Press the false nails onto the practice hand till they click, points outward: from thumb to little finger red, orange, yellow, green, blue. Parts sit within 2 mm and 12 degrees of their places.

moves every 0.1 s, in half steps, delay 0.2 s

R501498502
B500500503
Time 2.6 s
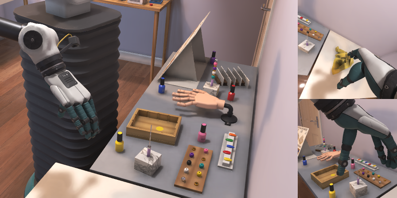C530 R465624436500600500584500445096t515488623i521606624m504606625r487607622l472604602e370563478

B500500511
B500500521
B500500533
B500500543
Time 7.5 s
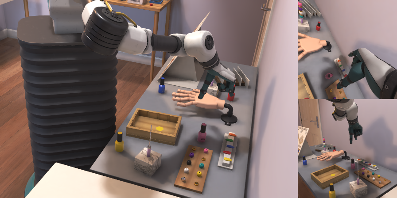C530 R570640512499600500596501529072t515488623i516605624m507544575r490540567l479538562e479572466

R511512478499472498500t500513501i500488499e501510502
R515516472501464497500i500489490e493548508
R515520472501460497500i501486482
R516518469501458497500t500501497i501489484
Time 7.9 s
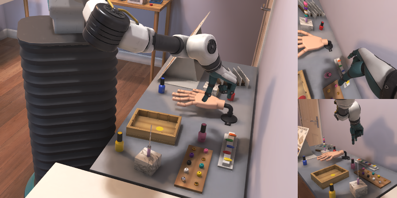C530 R571641510499600499592501539055t515499625i515592625m507544575r490540566l478539560e479571466

R519522466501454497500t500505493i501490491
R520524461501450497500t500510486i501490498
R521528462501448497500t500511484i501489500
R522528460499448498500t501510487i501495500
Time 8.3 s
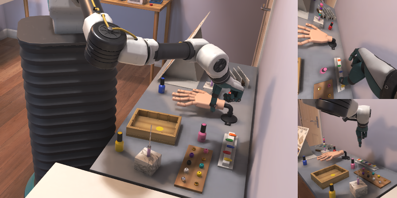C530 R574646503501600501578499563040t516505623i516577608m507544575r490540566l478539560e479585469

R521528458499450498500t501509493i500497500
R521528458499452498500t501510498
R518524464498460501500t500504499i500497499m500500499
R512518476498470501500t500509497i502489495m500500497r500500498l501501498
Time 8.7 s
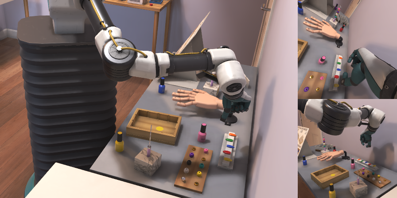C530 R579652495501600502552497585022t516519607i517567608m507544575r490540566l478539560e489599481

R504508487498482501500t501502500i500499500m499500500r501500500l501500500
Rt501503501
Rt501501501i499506503r500500501l500500501
hold
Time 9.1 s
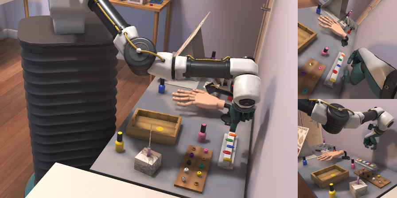C530 R582656489501600503531497595010t517527605i518562606m506543573r490540565l479539559e504599493

hold
hold
Rt500499501
R495494503
R496492505
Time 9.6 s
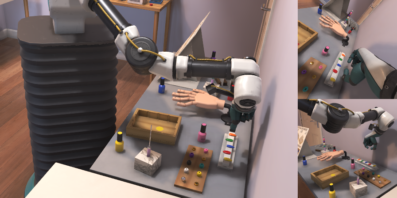C530 R582656489501600502531498595011t518529606i518566608m506543575r490540566l479539559e504599493

R496492505
hold
hold
hold
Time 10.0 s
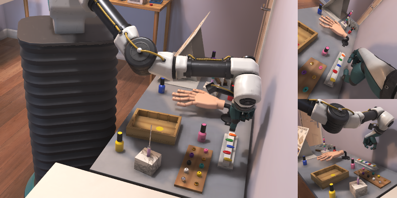C530 R582656489501600502532498595012t518528607i518566608m506543575r490540566l479539559e503600492

R496500502
R496514502e503516501
R496532502e502536499
R495550503e503552496
R498554501e504552500
R498550501e504548498
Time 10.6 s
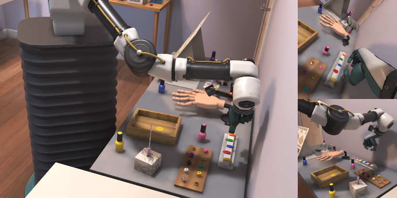C530 R582659489501600502531498595012t518528607i518566608m506543575r490540566l479539559e503603492

R496544502e503546496
R496536502e501544493
R496532502e500542491
R496522502e497540486
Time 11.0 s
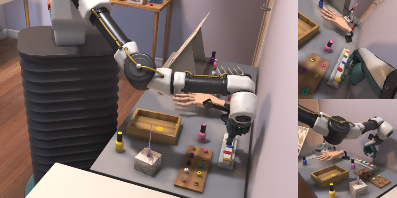C530 R582671489500600502532498595012t518528607i518566608m506543575r490540566l479539559e503613492

hold
R496496502
hold
hold
